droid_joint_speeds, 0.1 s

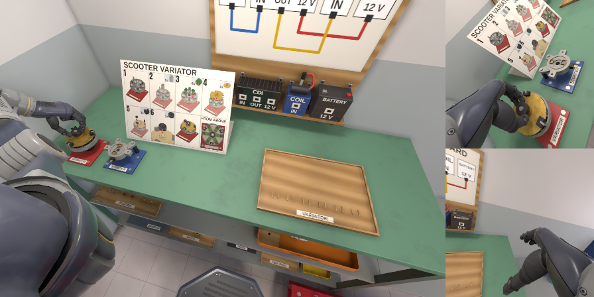R joints 97 50 -26 131 71 -100 27, 338 -408 1131, 46 15 -87, 81 -46 36, 96, tips 15 -12 123, 21 106 124, 4 106 125, -13 107 122, -28 104 102. L joints 65 76 12 14 26 -94 -96, 406 680 907, 0 0 -100, -87 49 0, 24, tips 15 -26 124, 24 -65 126, 6 -65 126, -10 -42 56, -22 -42 51. Torso joints 568. Base. Head 18 52. Camera 104 24 1423, 59 19 -78, 31 -95 0

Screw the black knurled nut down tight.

[0.00, 0.00, 0.00, 0.00, 0.00, 0.00, 0.00, 0.00, 0.000, 0.000, 0.000, 0.000, 0.000, 0.000, 0.000, 0.000, 0.000, 0.000, 0.000, 0.000, 0.000, 0.000, 0.000, -0.11, -0.59, 0.09, 1.17, -0.02, -0.09, 0.82, 0.73, 0.001, 0.023, 0.001, 0.001, -0.018, 0.001, 0.000, -0.017, 0.002, 0.000, 0.000, 0.000, 0.000, 0.000, 0.000, 0.000, 0.000, 0.000, 0.00, 0.00, 0.00]
